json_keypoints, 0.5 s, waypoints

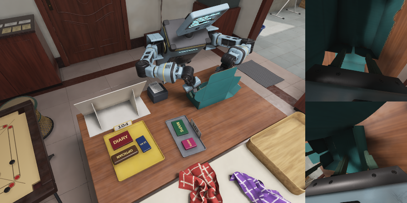R 578 -121 88, 1 40 -92, 10 -91 -39, 48. L 545 95 90, -1 0 -100, -100 -8 1, 60. Base. Camera 1304 -646 916, -66 20 -73, 30 95 -2
{"right": {"points": [576.1, -168.4, 198.6, 574.3, -89.5, 101.9, 581.2, -151.8, 75.0]}, "left": {"points": [545.6, 95.2, 209.9, 505.1, 92.0, 90.1, 584.8, 98.3, 89.7]}, "base": [0.0, 0.0, 0.000]}

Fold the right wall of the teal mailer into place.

{"right": {"points": [570.4, -151.5, 189.8, 578.6, -84.5, 84.9, 585.4, -149.6, 66.0]}, "left": {"points": [546.7, 95.6, 194.2, 504.3, 92.5, 74.7, 586.5, 99.1, 73.8]}, "base": [0.0, -0.1, 0.000]}
